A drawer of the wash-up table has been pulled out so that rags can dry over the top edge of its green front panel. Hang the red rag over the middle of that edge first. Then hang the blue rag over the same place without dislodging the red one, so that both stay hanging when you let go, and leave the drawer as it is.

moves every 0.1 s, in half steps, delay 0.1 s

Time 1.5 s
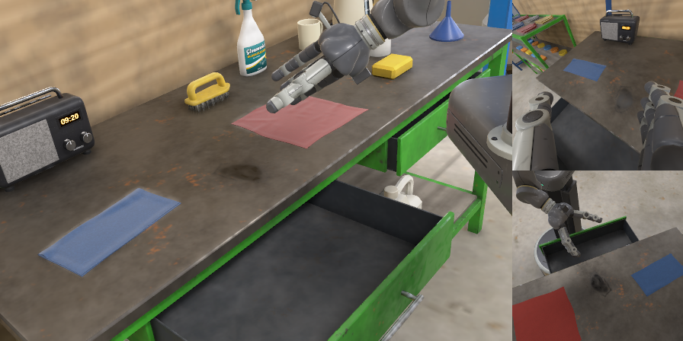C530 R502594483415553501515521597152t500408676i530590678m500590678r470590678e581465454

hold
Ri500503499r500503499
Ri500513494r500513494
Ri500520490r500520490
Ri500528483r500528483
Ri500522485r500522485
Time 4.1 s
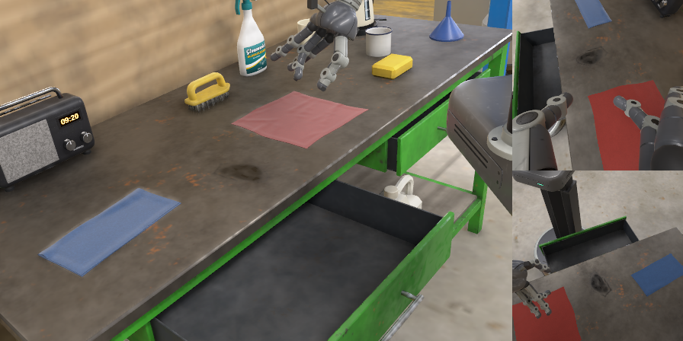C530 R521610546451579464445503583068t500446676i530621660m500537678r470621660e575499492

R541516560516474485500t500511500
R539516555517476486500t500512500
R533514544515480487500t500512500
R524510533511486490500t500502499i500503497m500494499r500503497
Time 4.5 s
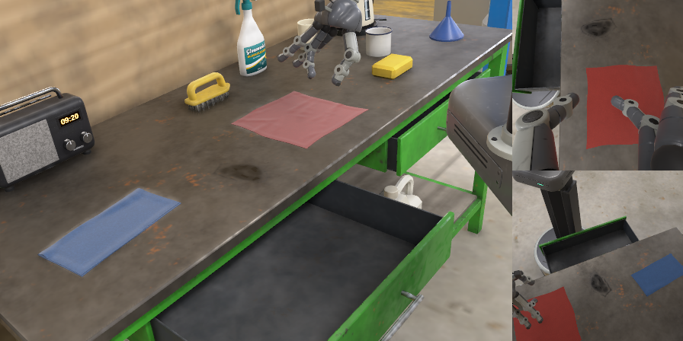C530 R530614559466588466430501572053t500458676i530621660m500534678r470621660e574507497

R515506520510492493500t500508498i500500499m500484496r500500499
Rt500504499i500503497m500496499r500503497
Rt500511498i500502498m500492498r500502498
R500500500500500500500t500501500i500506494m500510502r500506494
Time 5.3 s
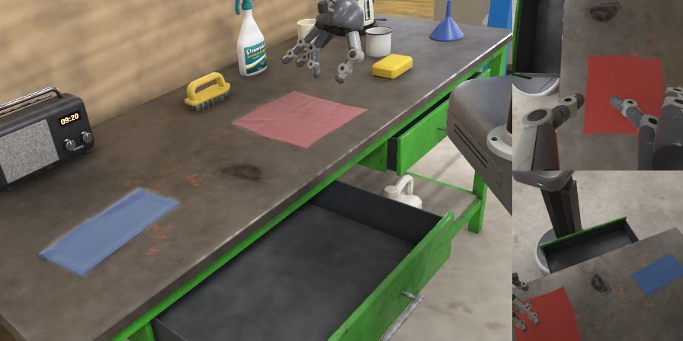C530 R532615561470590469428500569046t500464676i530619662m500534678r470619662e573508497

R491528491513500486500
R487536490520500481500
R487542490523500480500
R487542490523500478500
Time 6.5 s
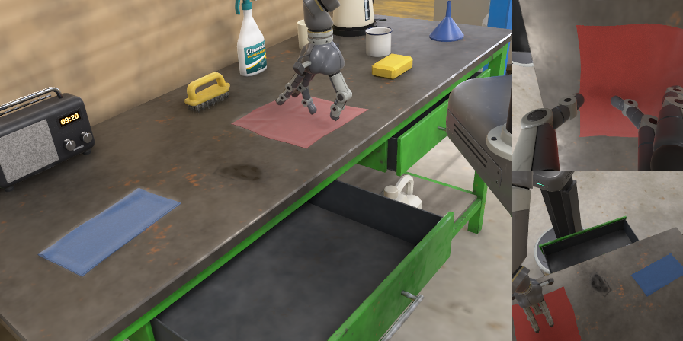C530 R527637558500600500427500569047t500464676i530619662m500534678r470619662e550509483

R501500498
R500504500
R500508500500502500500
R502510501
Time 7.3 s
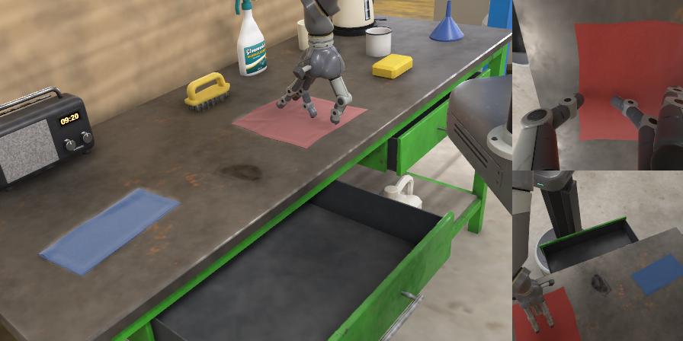C530 R527641558500600500428500569047t500464676i530619662m500534678r470619662e550511484

R502510501
R500510500
R500510500
R500510500
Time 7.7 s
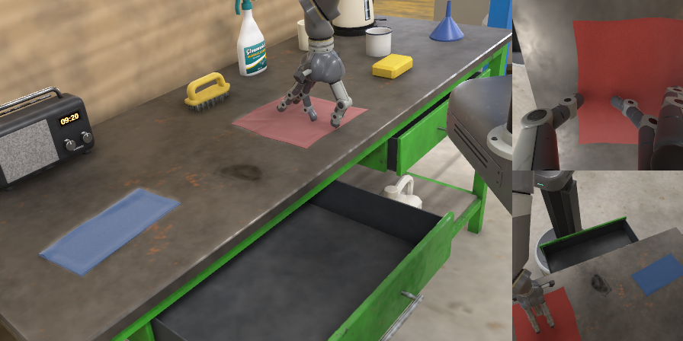C530 R527643558500600500428500569047t500464676i530619662m500534678r470619662e550512484

R500510500
R500500500
hold
hold
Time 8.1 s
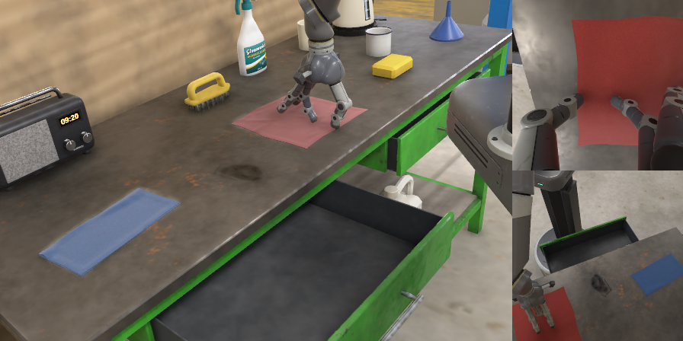C530 R527644558500600500428500569047t500464676i530619662m500534678r470619662e550513485

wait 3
Rt500501500m500499500
Rt500504500m500495500
hold
R501502498t500504500m500495500
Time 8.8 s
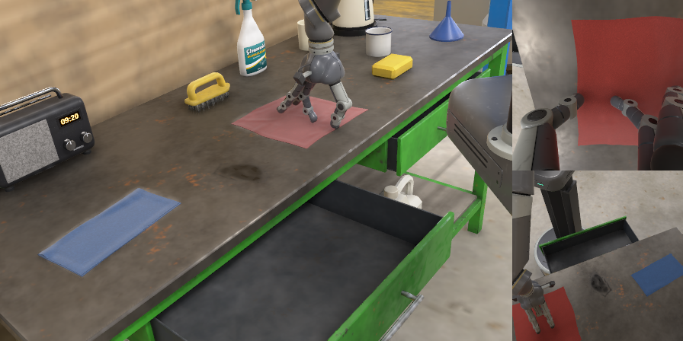C530 R527644558500600500428500569043t500465676i530619662m500531678r470619662e550513485

R500504500t500504500m500495500
R500504500t500504500
Rt500504500m500496500
Rt500504500m500496500
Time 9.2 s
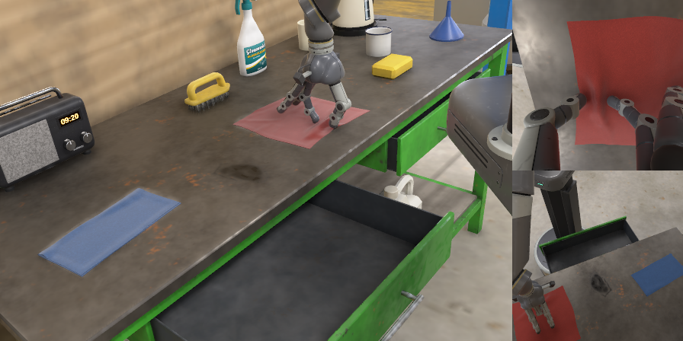C530 R527644558500600500428500569033t500470675i530619662m500526678r470619662e550513485

Rt500504500m500496500
R500502500m500496500
Rt500504501m500496501
Rm500496501
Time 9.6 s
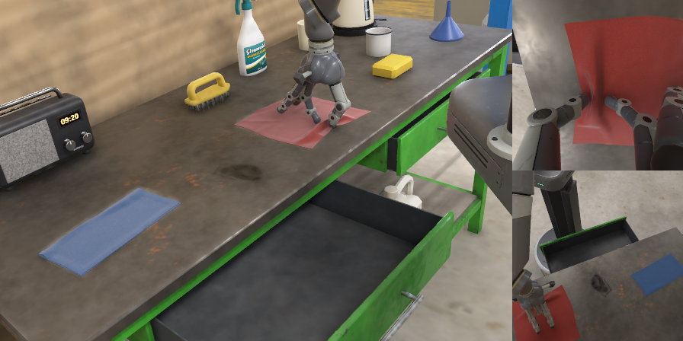C530 R527644558500600500428500569025t500474675i530619662m500522678r470619662e550513485

R502504501t500504500m500496500
Rt500505500m500494500
R500504500t500505500m500494500
Rt500504500m500495500
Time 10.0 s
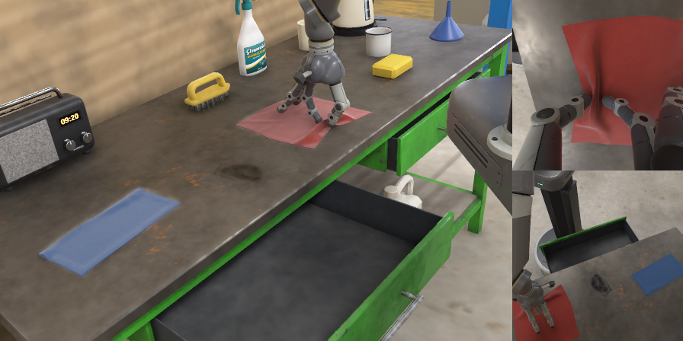C530 R527644558500600500428500569015t500478676i530619662m500516678r470619662e550513485

Rt500504500m500495500
Rt500504500m500495500
Rt500504500m500495500
Rt500504501m500495500
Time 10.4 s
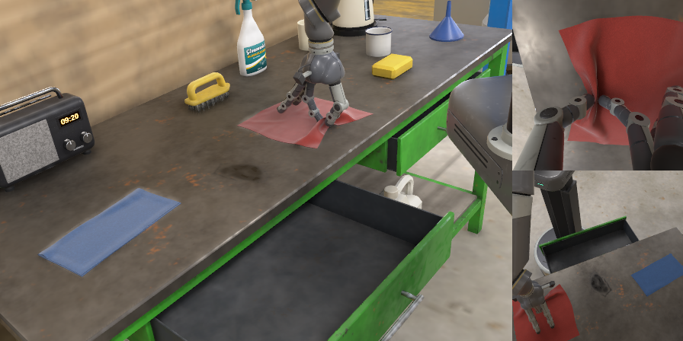C530 R527644558500600500428500569004t500483675i530619662m500510678r470619662e550513485

Rt500504501m500495500
Rt500504501m500495500
R500506500t500502499m500496498
Rt500511495i500504497m500483492r500504497
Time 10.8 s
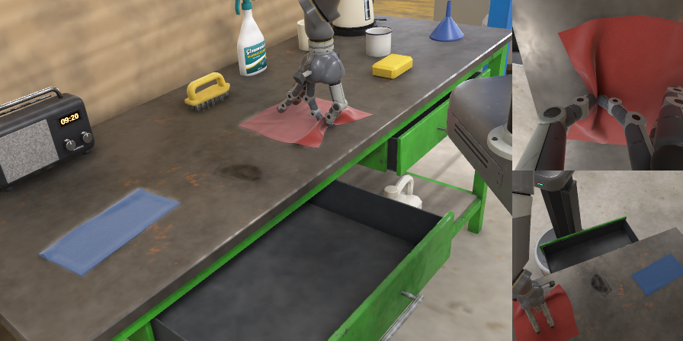C530 R527643558500600500428500569000t500485677i530619662m500508679r470619662e550513485

R500506500t500518491i500500499m500472484r500499500
R500504500t500523489i500495503m500466480r500495504
Ri500492506r500492506
Ri500492506r500492506
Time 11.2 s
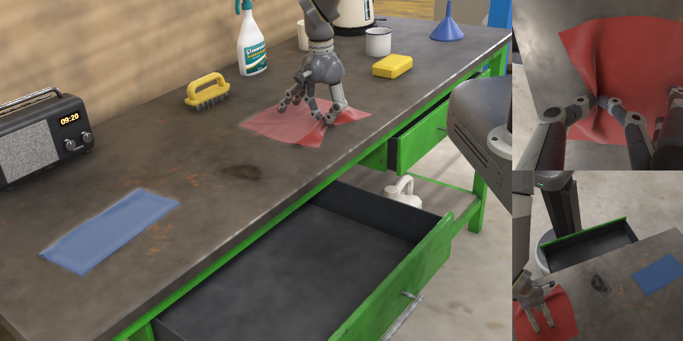C530 R527644558500600500428500569000t500486676i530615664m500508678r470616665e550513485

Ri500492505r500492505
Ri500492505r500492505
Ri500492505r500492505
Ri500492505r500492505
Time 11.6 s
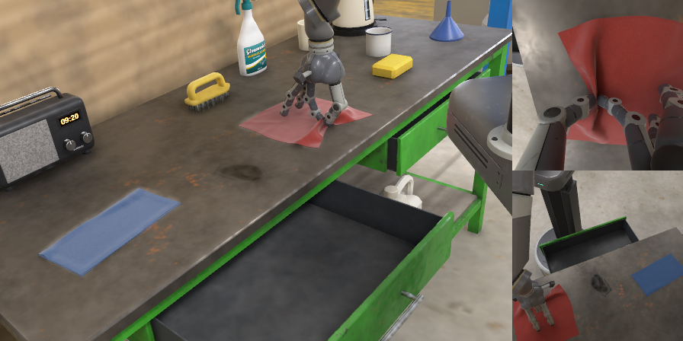C530 R527644558500600500428500569000t500486676i530606671m500508678r470606671e550513485

R500502500i500492505
R501488498498500504500i500494503
R501468494494500508500
R501442489490500513500
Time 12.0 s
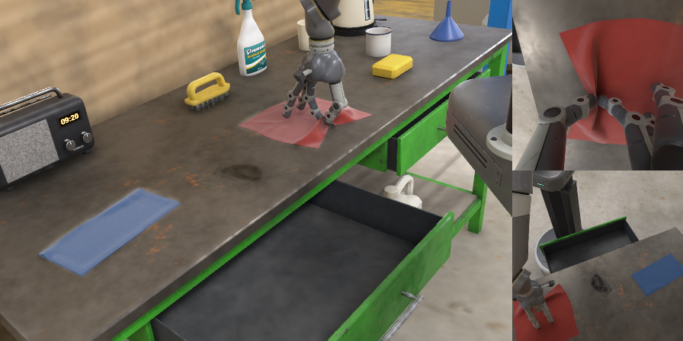C530 R527640557497600498428500569000t500486676i530597675m500508678r470600675e552510485

R502424486484498515500i500498501
R499414482482498516500i500497501
R497412477481498518500
R496412465478498519500
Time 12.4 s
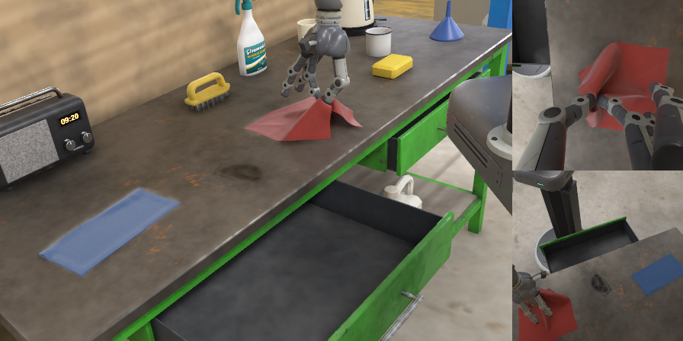C530 R526622553485598486427499568000t500486676i530594677m500508678r470600675e562499485

R495414454476498520500
R494420447476498520500e536460488
R493424438476498520500
R490430430476496520500
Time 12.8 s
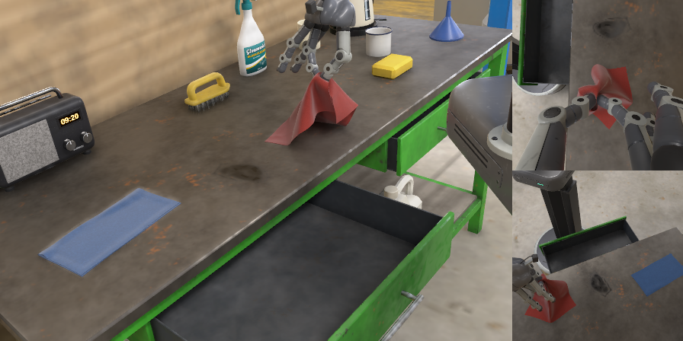C530 R525604541471591470426499568000t500486676i530594677m500508678r470600675e571489482

R490434425478496519500
R486446419478496519500
R481458412477494516500
R476472408478494514500
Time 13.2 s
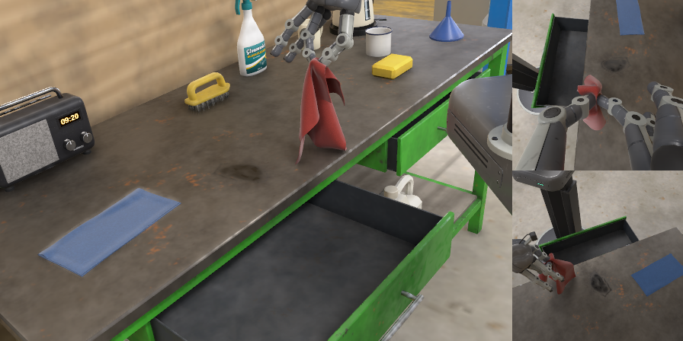C530 R522592523461581456424499565000t500486676i530594677m500508678r470600675e577480477

R475486405481494513500e504480477
R476500403483494512500
R475510401487494509500
R479516402488494508500
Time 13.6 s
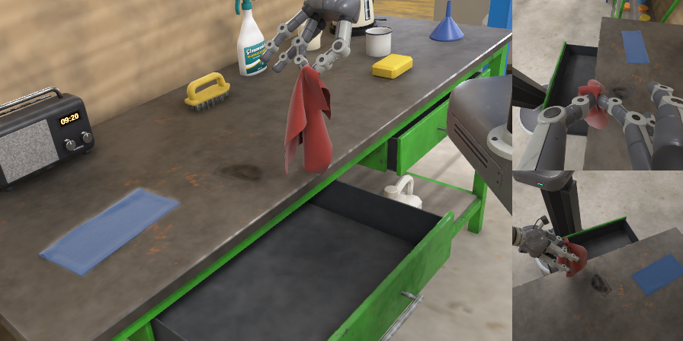C530 R516591501456571445422499562000t500486676i530594677m500508678r470600675e578476472

R482520404490494508500
R487524404490494508500
R492524402488494508500
R498524403489494506500e490498493
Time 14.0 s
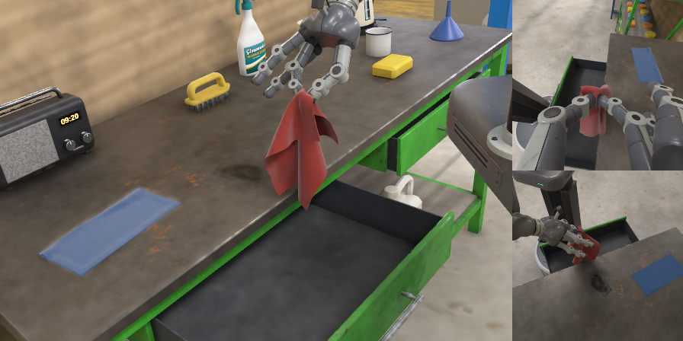C530 R513596479455564438419499558000t500486676i530594677m500508678r470600675e577475470

R505524403490494507500e488500492
R507524407490494508500
R511524413490494507500
R514520432491496505500
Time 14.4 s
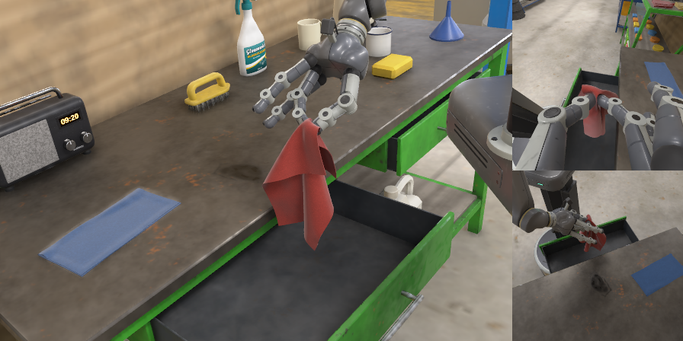C530 R514601458455557431416499555000t500486676i530594677m500508678r470600675e576475469

R510514450492496503500
R507506470495498502500
hold
hold
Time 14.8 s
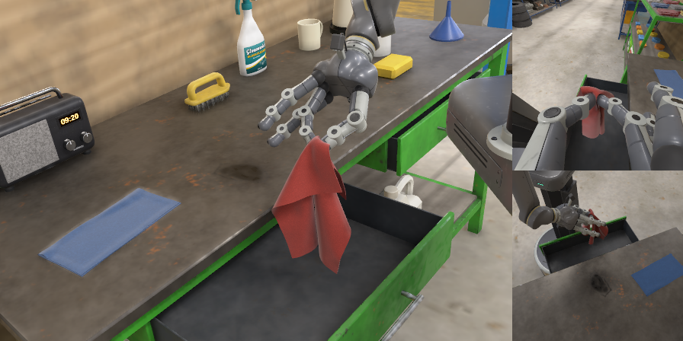C530 R516603450454553428416500554000t500486676i530594677m500508678r470600675e575476470

hold
hold
hold
hold
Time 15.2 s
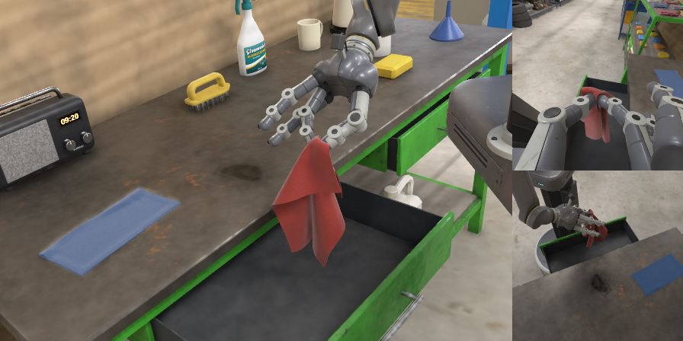C530 R516603451455553428416500554000t500486676i530594677m500508678r470600675e575476470

hold
hold
hold
hold
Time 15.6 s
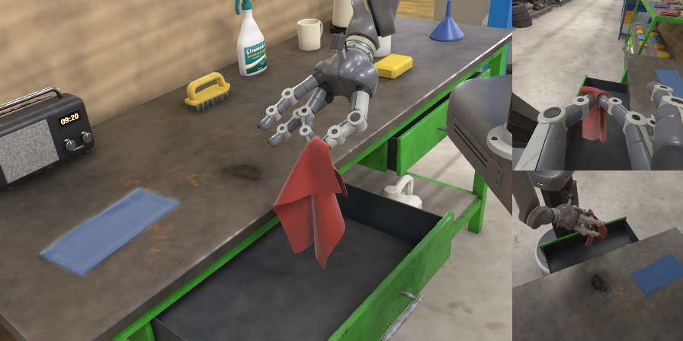C530 R516603451455553428416500553000t500486676i530594677m500508678r470600675e575476470

hold
hold
hold
hold
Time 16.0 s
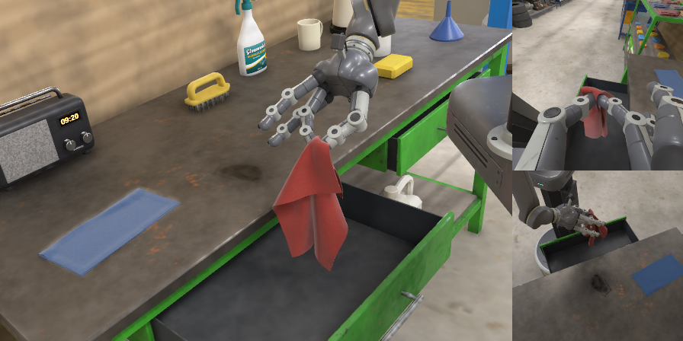C530 R516603451455553428416500553000t500486676i530594677m500508678r470600675e575476470

hold
hold
hold
hold
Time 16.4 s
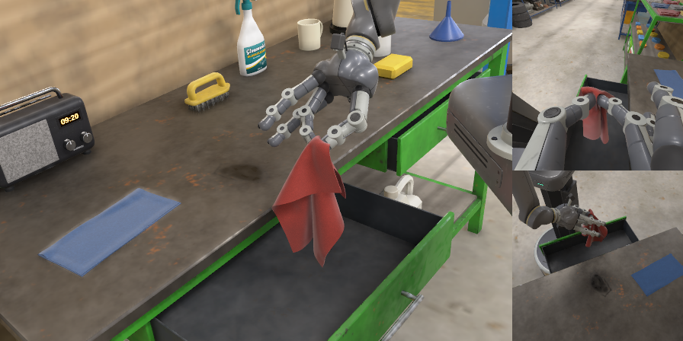C530 R516603451455553428416500553000t500486676i530594677m500508678r470600675e575476470

hold
hold
hold
hold
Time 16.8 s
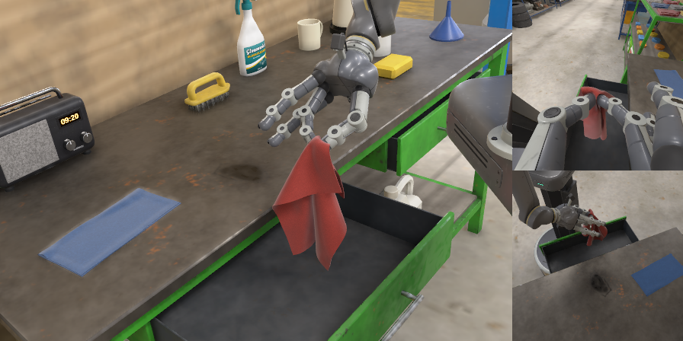C530 R516603451455553428416500553000t500486676i530594677m500508678r470600675e575476470

hold
hold
hold
hold
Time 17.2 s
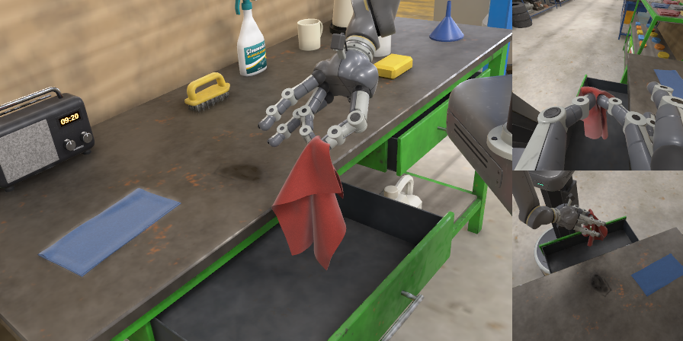C530 R516603451455553428416500553000t500486676i530594677m500508678r470600675e575476470

hold
hold
hold
hold
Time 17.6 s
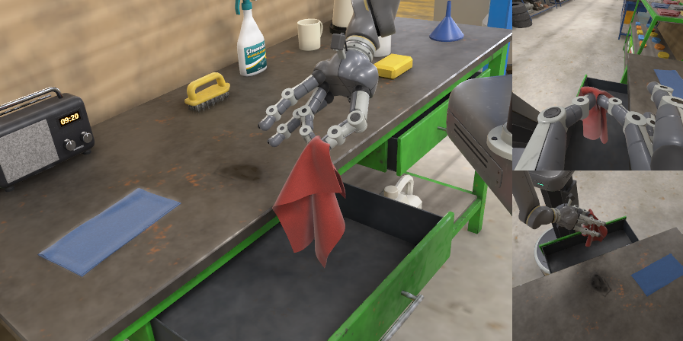C530 R516603451455553428416500553000t500486676i530594677m500508678r470600675e575476470

hold
hold
hold
hold
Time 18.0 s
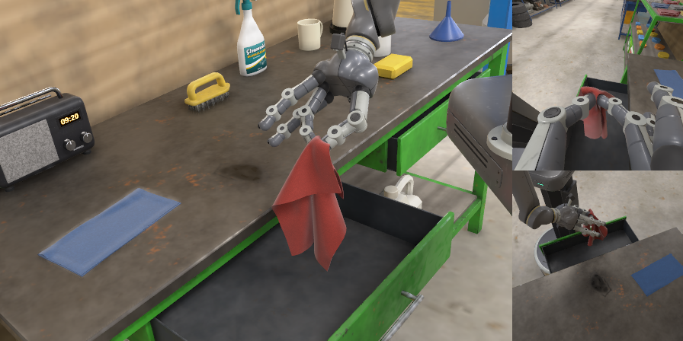C530 R516603451455553428416500553000t500486676i530594677m500508678r470600675e575476470

hold
hold
hold
hold
